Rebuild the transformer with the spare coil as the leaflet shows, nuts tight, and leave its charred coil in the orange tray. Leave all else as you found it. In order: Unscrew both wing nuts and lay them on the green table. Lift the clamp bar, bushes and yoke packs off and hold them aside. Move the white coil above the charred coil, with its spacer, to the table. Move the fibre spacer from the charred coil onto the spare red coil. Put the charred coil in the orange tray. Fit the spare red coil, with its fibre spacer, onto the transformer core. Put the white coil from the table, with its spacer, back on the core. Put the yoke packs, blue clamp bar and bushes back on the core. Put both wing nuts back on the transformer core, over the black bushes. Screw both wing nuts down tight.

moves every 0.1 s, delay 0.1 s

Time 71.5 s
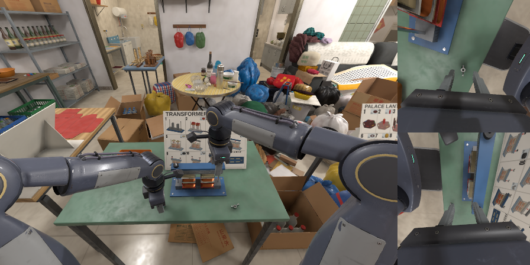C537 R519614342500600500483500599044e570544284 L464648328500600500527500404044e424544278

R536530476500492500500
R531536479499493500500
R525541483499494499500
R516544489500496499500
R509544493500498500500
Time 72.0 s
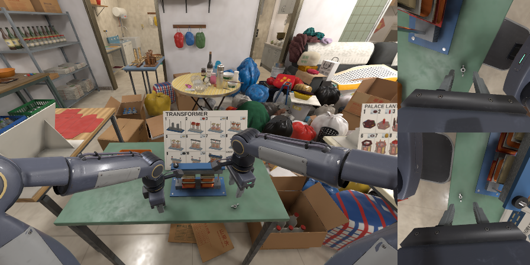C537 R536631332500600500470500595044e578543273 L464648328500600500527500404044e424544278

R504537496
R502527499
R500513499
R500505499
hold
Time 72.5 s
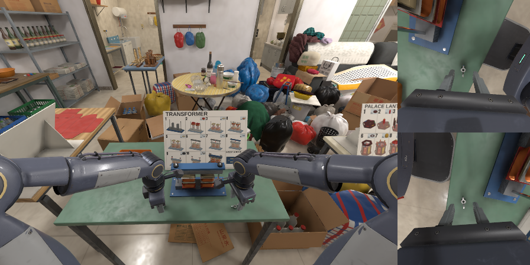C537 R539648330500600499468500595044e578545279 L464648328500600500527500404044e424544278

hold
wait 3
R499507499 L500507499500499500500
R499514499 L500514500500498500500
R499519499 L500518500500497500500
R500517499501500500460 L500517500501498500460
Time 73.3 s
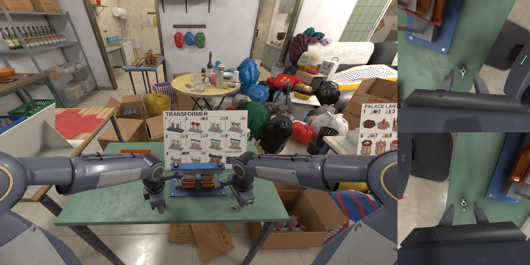C537 R538651330500600500468500595044e578546281 L464651328500600500528500404044e425545280

R500511498501500500460 L500511499501499500460
R500504499500500500460 L500504499500499500460
R500500500500500500460 L500500499
L500500500500500500460
hold
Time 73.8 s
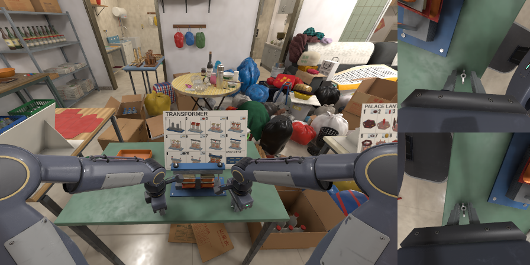C537 R538656330500600500468500595014e577547284 L464656328500600500531500405025e425546283

hold
L500499499
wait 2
R500492499 L500493499
R500482499 L500485499
R499468500 L500473499
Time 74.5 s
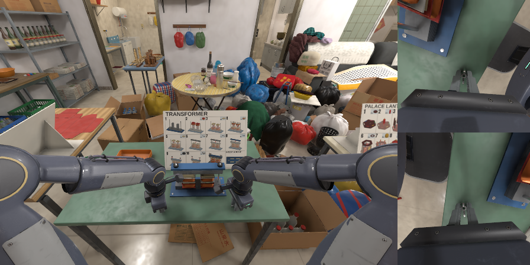C537 R538654330500600500468500595014e577547283 L464655328500600500531500405013e425546282

R497457502 L500465499
R495448506500498500500 L500458499
R493446511500496500500 L501455501
R489447517500495500500 L504454507500498500500
R485452523500493500500 L508455514500495500500
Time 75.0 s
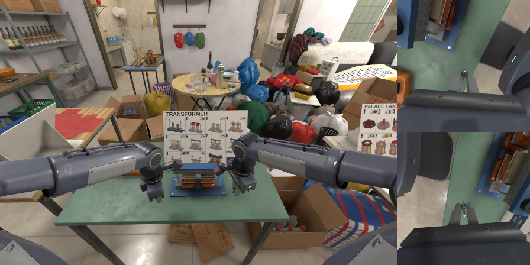C537 R536631334500600501465499594014e578543274 L464635329500600500531500405013e424542272

R481458530500491499500 L513459523500493500500
R478463535500490499500 L517463530499491500500
R478470534500490500500 L519469534499490500500
R481476530500491500500 L520472535500489500500
R486487522500493500500 L519475532501490500500
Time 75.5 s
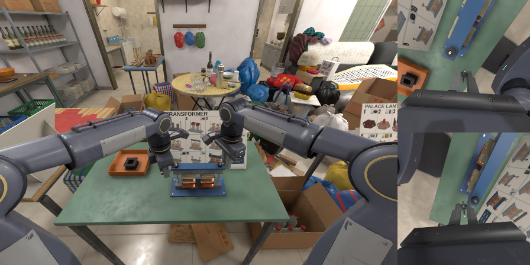C537 R526611349500600500450500587014e573546284 L472615343500600499544499410013e427543277

R491498514500496500500e494508518 L515481527501492500500
R496502506e499505510 L510491518501495500500
L507499511500496500500e505507515
R500500499 L503502505
R500500499
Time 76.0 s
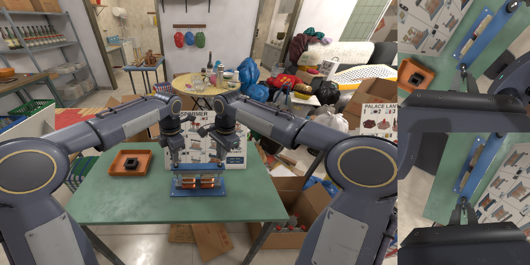C537 R523609355500600500446500584014e570549292 L478610354500600500554500416013e434546288

L500500499
R500500499
hold
L500500499
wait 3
R500505499 L500504499
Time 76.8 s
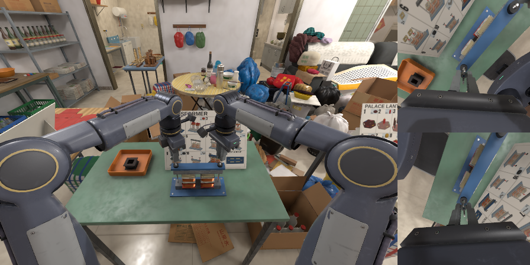C537 R523610355500600500446500584014e570549292 L478610354500600500554500416013e434547289

R500510499 L501509499
R501513499 L500513499
R501513499 L500514499
R500511499 L500511499
R500508499500504500500 L501508500501504500500
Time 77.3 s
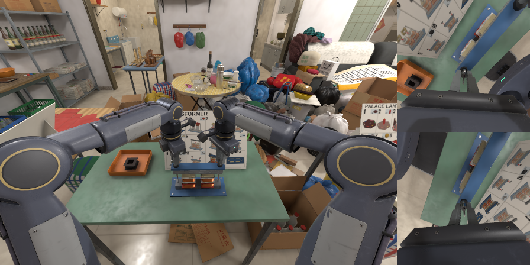C537 R523615355500600500446500584014e570549292 L478616354500600500554500416013e433547290

R500504499500523500500 L500504499501523500500
R500501499500544500500 L500501499500544500500
R500500499500556500500 L500501499500556500500
R500500499500558500500 L500501499500559500500
R500500499500558500500 L500501500500559500500
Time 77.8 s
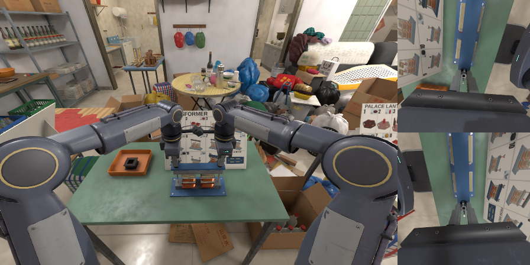C537 R523617355500600500504500600014e568548292 L478617354500600500497500400013e431549292

R500500499500559500500 L500501500500560500500
R500500499500559500500 L500501500500560500500
R500499499500555500500 L500500500501556500500
R500497499500535500500 L500498500501536500500
R500495499500514500500 L500496500
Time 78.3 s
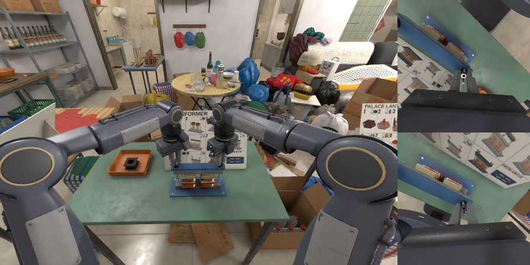C537 R523617355500600500586500550014e564546289 L478617354500600500414500449013e427552295

L501496500500503500500
hold
hold
R500496499501499500530 L500497500501500500530
R500497499 L500498500
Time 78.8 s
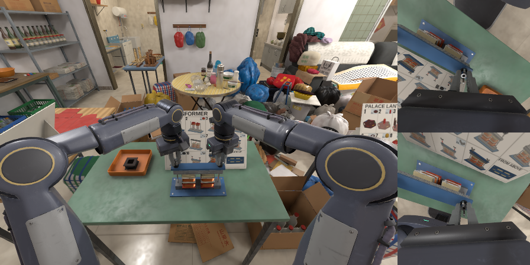C537 R523617355500600500589500546014e563545288 L478617354500600499411500454013e427552295

R500497499500500500500 L500499500
R500498499 L500500499
R500499499
R500502497500499500500 L500501497
R499502488500497500500 L499501488501497500500
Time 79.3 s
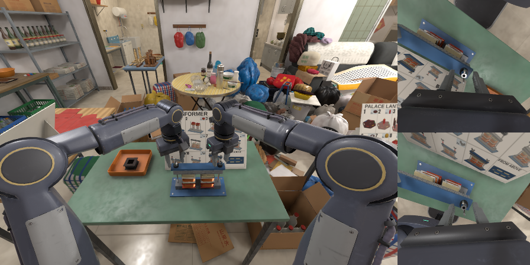C537 R523616355500600500589500546044e563545288 L478617354500600500411500454043e427552295

R498501478500495500500 L498500479501495500500
R495499477500494500500 L495498477500494500500
R492499483500494500500 L492499483500493500500
R488500489500494500500 L488500489500493500500
R485500492500493500500 L485500492500494500500
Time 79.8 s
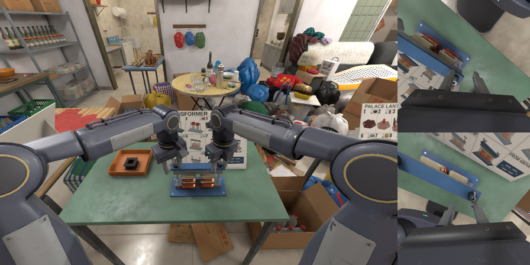C537 R520617347500600501584500554044e565543284 L476617346500600501416501446044e424549288

R484500499500493500500 L484500500499494500500
R484499508500493500500 L484499508499493500500
R486500515500493500500 L486500515500493500500
R489500517500494500500 L488500517501493501500
R497500517500494500500 L496499517500493501500
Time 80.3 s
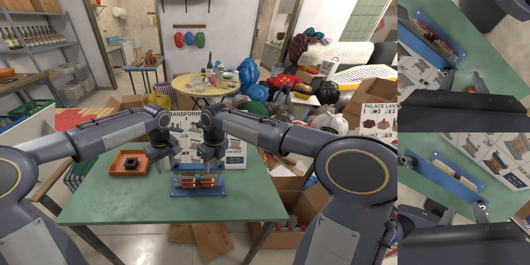C537 R513617350500600500577500564044e561545288 L469617349500600500423500437043e422548286

R506499513500493500500 L506499513500494500500
R513499510500493500500 L513499510501494500500
R516499507501493500500 L515499507501493500500
R519500500501494500500 L518499499500493500500
R520500491500494500500 L520499490500494500500
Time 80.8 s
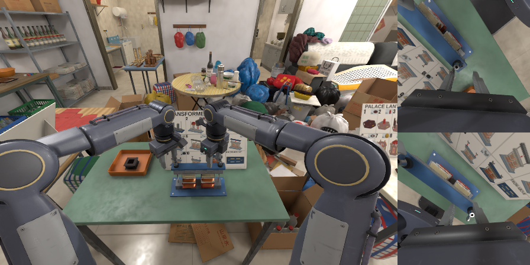C537 R517617355500600500569500572043e561547292 L472617355500600500431500428043e426551291

R519499484500494500500 L520499483500494500500
R518499481500494500500 L518499481500494500500
R510499480500494500500 L510499481500494500500
R499499483500494500500 L500500483500494499500
R492500485500493500500 L493500484500494499500
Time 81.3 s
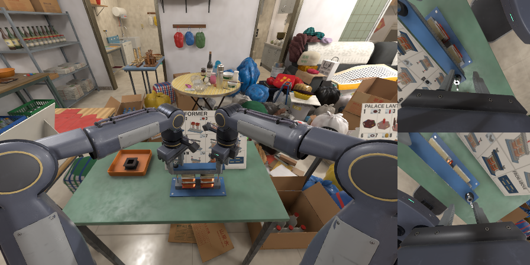C537 R524617348500600500561500579044e567544284 L479617347500600500439500420044e428549290

R488499487500493500500 L489500486500493500500
R485499493500494500500 L484499494500493500500
R481499501500493500500 L481499502500494500500
R481500509500493500500 L481500509500494500500
R483500512500493500500 L482500512500493501500
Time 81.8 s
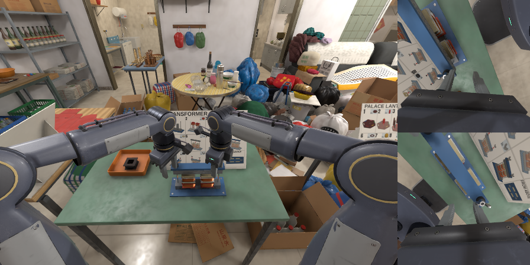C537 R517617345500600500551500586044e566544284 L473617344501600501449501414044e425546283

R491500514500494500500 L489500514500493501500
R500500514500494500500 L500499514500494500500
R508499514500494500500 L508499514500493500500e504507517
R511499512501493500500 L511499512500493500500
R517499507501493500500 L517500506500493500500
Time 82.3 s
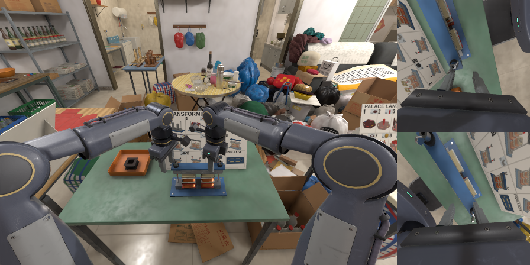C537 R516617352500600500541500591043e563547291 L471617352500600500460500409043e425548288

R522499499501493500500 L522500499501494500500
R524499492500494500500 L524499492501494500500
R523500488500494500500 L523499488500494500500
R516500485500494500500 L516499485500494500500
R506499483500494500500 L505500483500494500500
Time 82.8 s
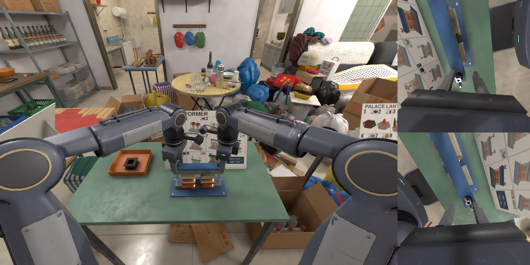C537 R526617350500600500529500596044e569545287 L481617349500600500470500404044e430549291

R498499483500494499500 L498500483500494499500
R494499484500494499500 L494500484500494500500
R487499489499493500500 L488499489500493500500
R482499495499493500500 L482499495500493500500
R479500501500494500500 L478499502500493500500
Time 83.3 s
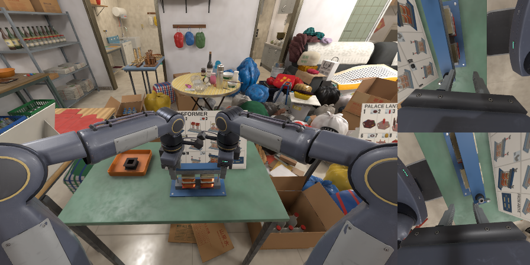C537 R523617344500600500518500598044e570544282 L479618343500600501482501402044e428546285

R479500505500494500500 L479500505500493500500
R485500509500493500500 L485500509500493500500
R494500514500493500500 L494499513500494500500
R502499515501493501500 L501499515500494500500
R505499515501494501500 L506499515500493500500
